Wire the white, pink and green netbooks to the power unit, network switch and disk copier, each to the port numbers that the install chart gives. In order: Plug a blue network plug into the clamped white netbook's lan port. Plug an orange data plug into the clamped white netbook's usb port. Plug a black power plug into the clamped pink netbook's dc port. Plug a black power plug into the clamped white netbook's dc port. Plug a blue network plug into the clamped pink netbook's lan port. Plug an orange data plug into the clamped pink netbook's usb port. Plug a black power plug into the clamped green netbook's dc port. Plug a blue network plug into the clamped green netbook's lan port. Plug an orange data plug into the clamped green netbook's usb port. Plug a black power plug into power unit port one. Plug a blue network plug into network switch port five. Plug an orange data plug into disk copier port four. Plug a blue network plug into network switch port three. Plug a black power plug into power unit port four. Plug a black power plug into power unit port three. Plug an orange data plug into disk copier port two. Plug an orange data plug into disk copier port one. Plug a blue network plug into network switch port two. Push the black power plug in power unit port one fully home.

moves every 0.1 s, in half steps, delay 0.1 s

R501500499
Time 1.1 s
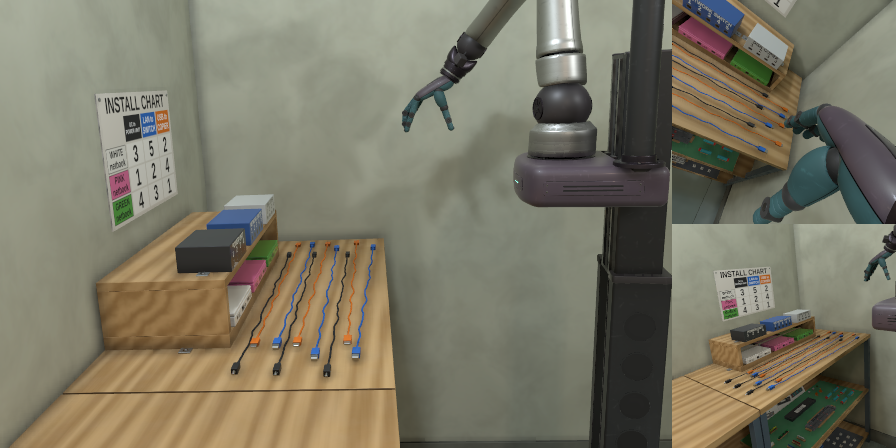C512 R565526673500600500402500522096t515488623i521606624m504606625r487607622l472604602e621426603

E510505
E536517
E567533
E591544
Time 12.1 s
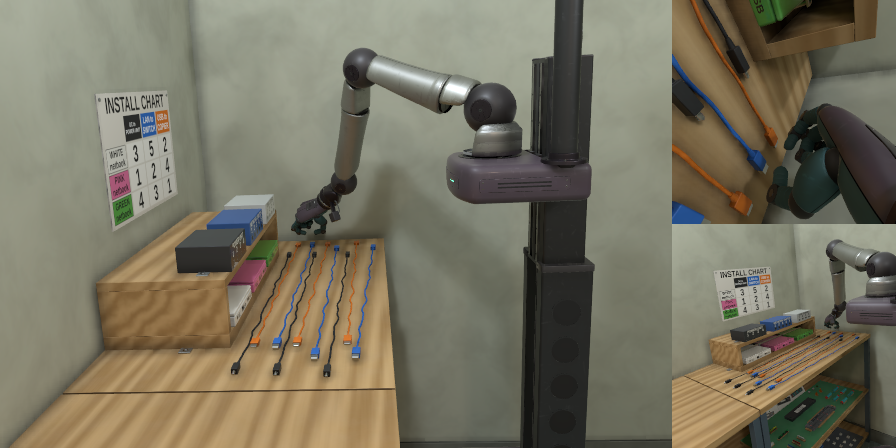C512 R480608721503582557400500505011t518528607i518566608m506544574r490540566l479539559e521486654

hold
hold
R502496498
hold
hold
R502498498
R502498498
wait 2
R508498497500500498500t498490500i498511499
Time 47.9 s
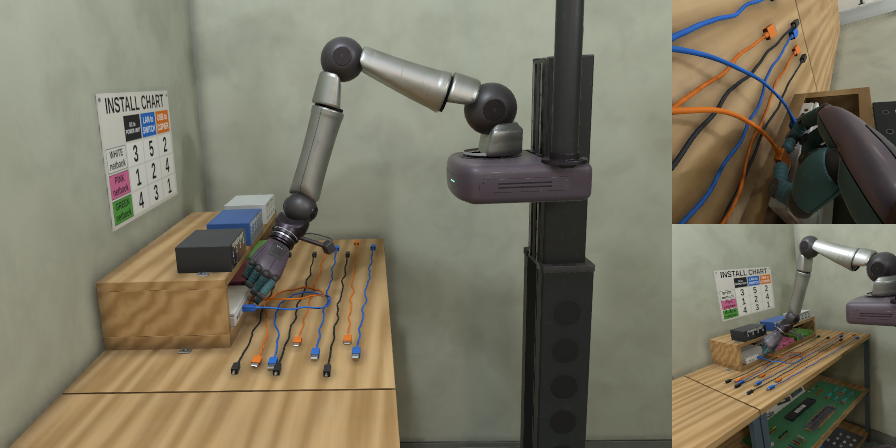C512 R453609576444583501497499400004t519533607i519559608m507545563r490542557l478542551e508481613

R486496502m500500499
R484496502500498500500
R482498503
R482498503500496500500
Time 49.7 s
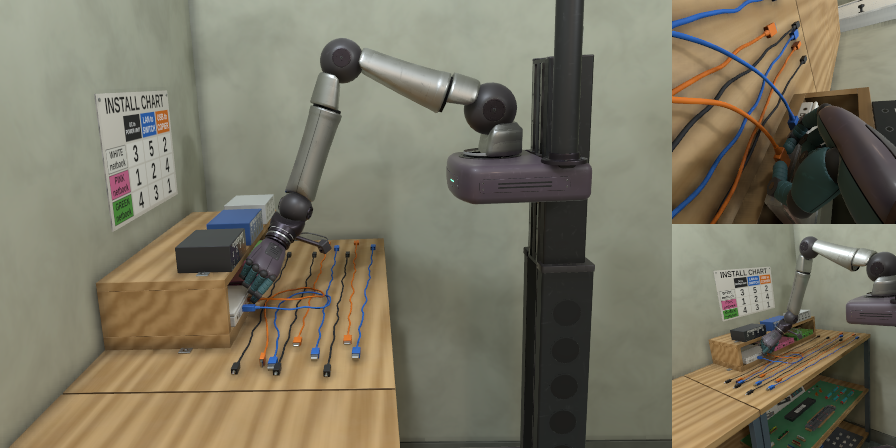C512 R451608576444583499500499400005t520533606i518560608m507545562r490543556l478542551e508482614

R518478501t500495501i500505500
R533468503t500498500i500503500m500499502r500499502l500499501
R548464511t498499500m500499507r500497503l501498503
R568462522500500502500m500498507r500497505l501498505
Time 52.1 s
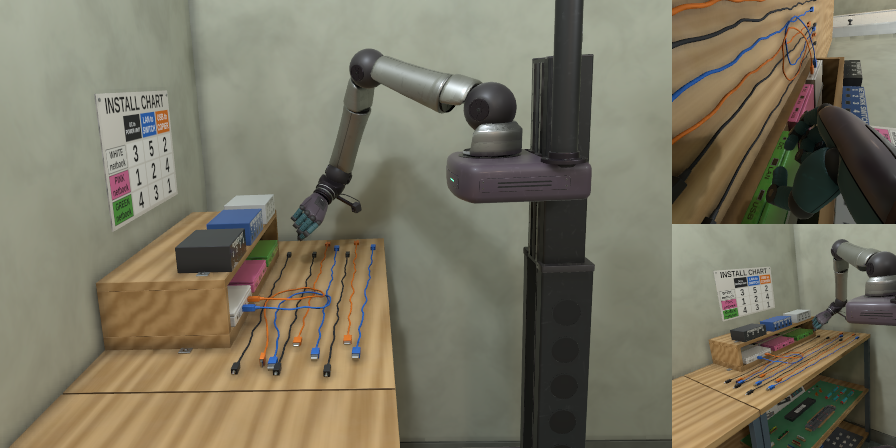C512 R471600676431572496505500400011t518528607i517565608m507543574r490540566l479539560e526486660

R452536570
R461528547
R472520531
hold
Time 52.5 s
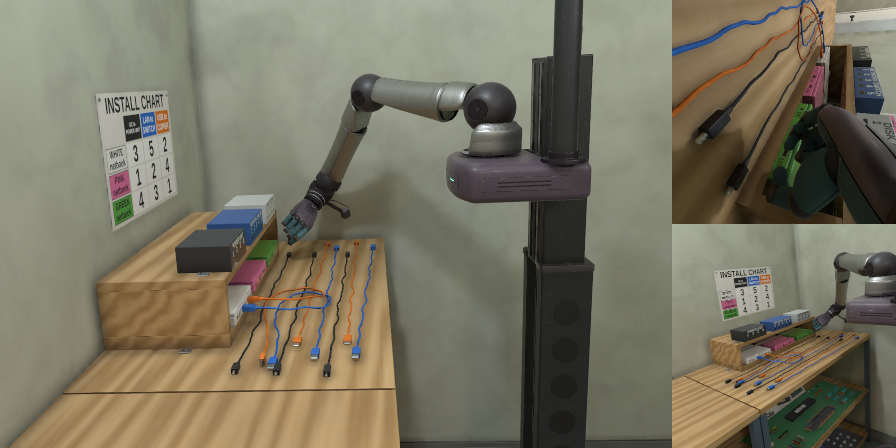C512 R463606688430571496505500400011t518528607i517565608m507543574r490540566l479539560e526501665

R495504505500500502500
hold
hold
hold
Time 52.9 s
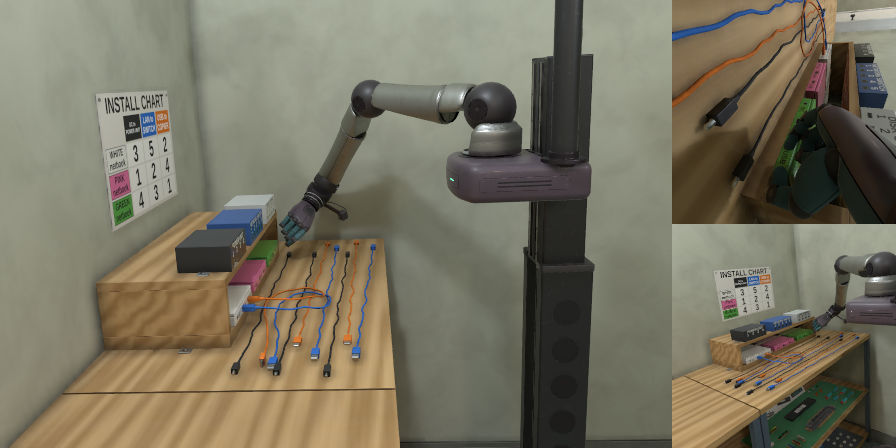C512 R462607689429571496505500400011t518528607i517565608m507543574r490540566l479539560e526505666

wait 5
R491510497
R481524497
R475538498
R477544497
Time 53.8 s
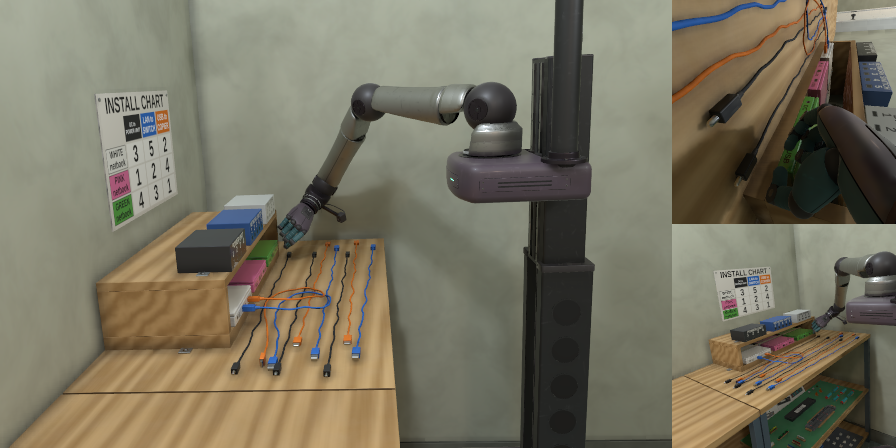C512 R460609689429571496506500400011t518528607i517565608m507543574r490540566l479539560e526507666

R488542498
R500536498
R516522498
R528510498
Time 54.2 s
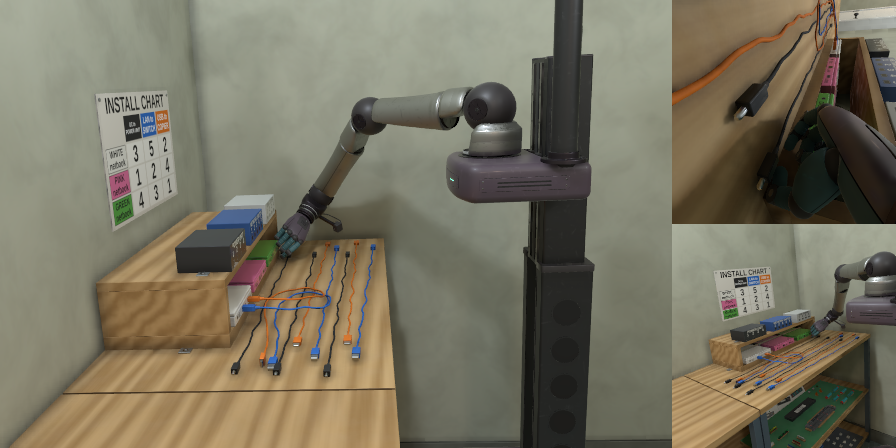C512 R458616689429571496506500400011t518528607i517565608m507543574r490540566l479539560e526516666

R536500496
R540498496
R542498496
R538494496
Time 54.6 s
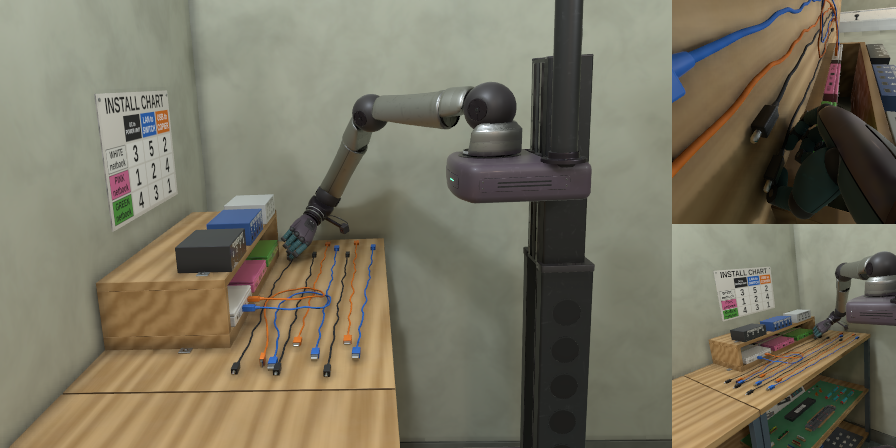C512 R463617688429570496505500400011t518528607i517565608m507543574r490540566l479539560e527514667

R526478496500502500500
R514462498500504500500
R506458499500514498500
R506466501498524498500e506446499
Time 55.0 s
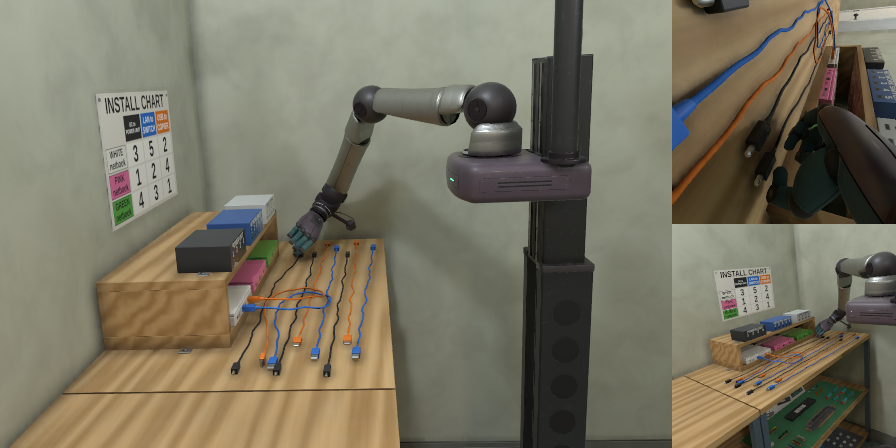C512 R467613688429570497504500400011t518528607i517565608m507543574r490540566l479539560e527509667

R508476501497534496500e509448503
R510482502495542497500e515448506
R511486504495546497500e514448502
R513488504495548497500
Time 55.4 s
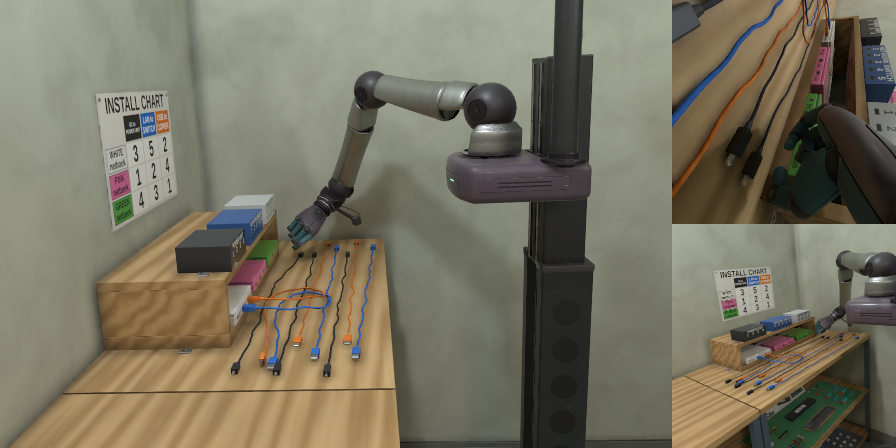C512 R468609689431572510484498401011t518528607i517565608m507543574r490540566l479539560e528500667

R513488504497548496500
R513488504497548496500
R511488504497550496500
R511488504495550497500
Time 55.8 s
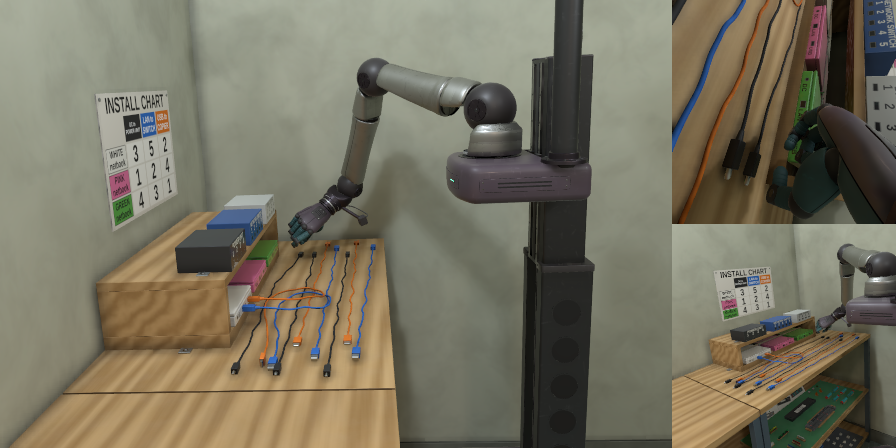C512 R470608691438573527457497410011t518528607i517565608m507543574r490540566l479539560e530492667

R511488504495550497500
R509490505495548497500
R507490503497548496500
R506494501497548496500
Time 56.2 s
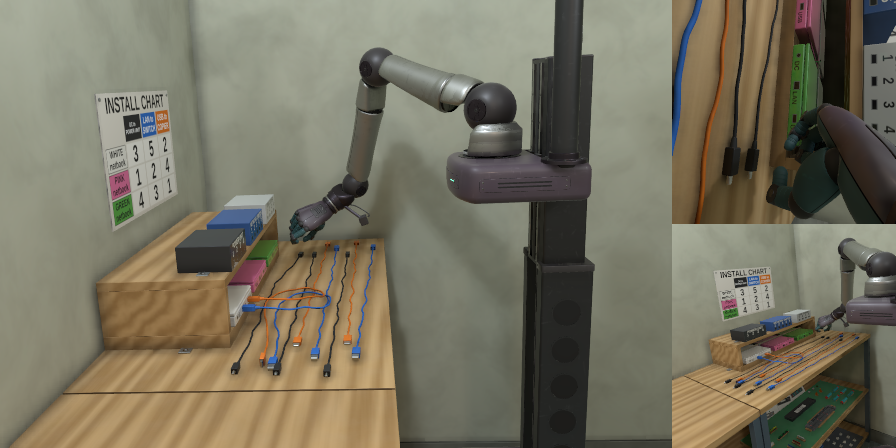C512 R472606693450576542433496426011t518528607i517565608m507543574r490540566l479539560e532485666

R504494499497548496500
R504498499495548497500
R500498498495548497500
R500502498495550497500
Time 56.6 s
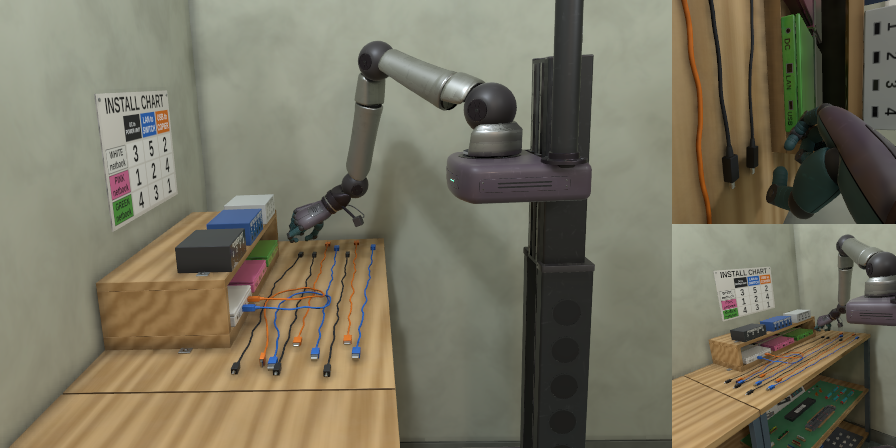C512 R473606694464578552415496448011t518528607i517565608m507543574r490540566l479539560e531481664

R500502498497550496500
R500500498497550496500
R500500498497550496500
R498500498497548496500
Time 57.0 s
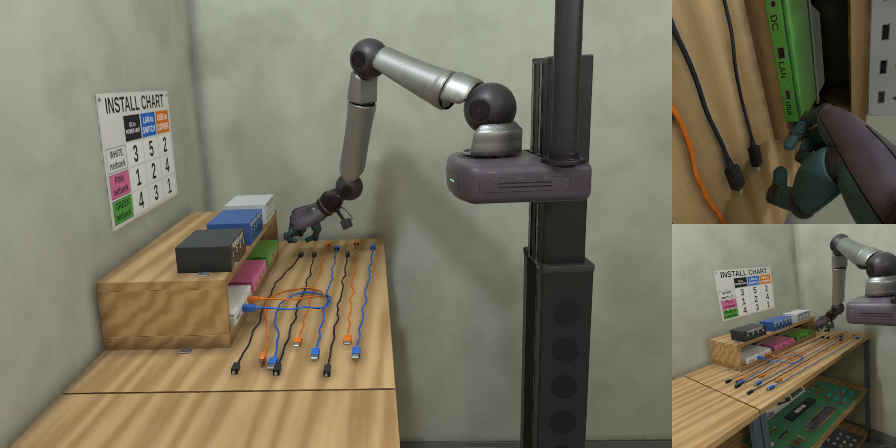C512 R473607694482580558403497474011t518528607i517565608m507543574r490540566l479539560e526480657

R498502500497548496500
R498500502497546496500
R498500500497540496500
R498498500498534498500
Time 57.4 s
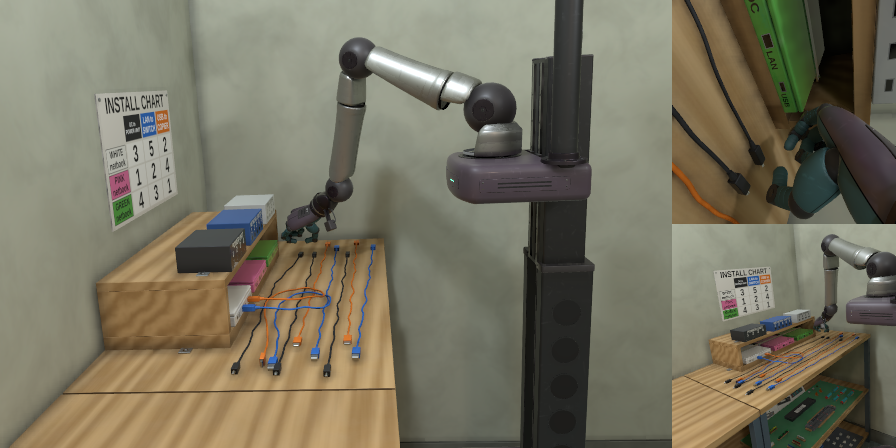C512 R474607694500581558400499502011t518528607i517565608m507543574r490540566l479539560e519480647

R498498500500526498500
R500498500500518498500
R500500500500510498500
hold
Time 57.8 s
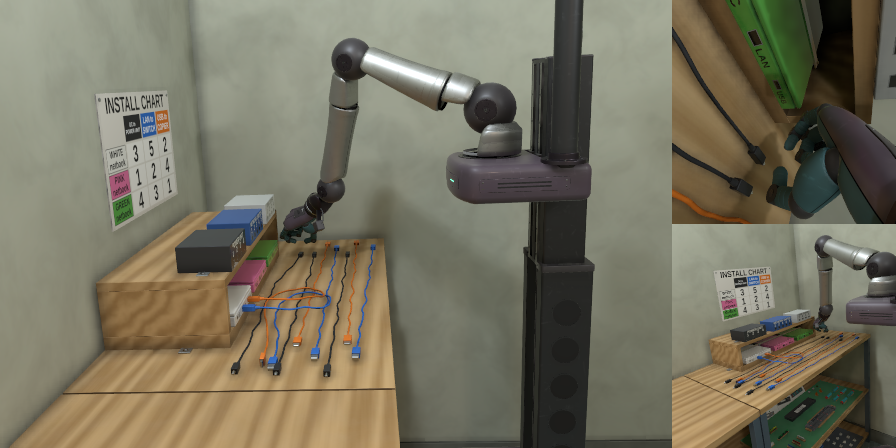C512 R473607694509582557401500516011t518528607i517565608m507543574r490540566l479539560e514481638

hold
hold
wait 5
R510498498t499490501i499512500
R518498497500498498500t497483508i497521512
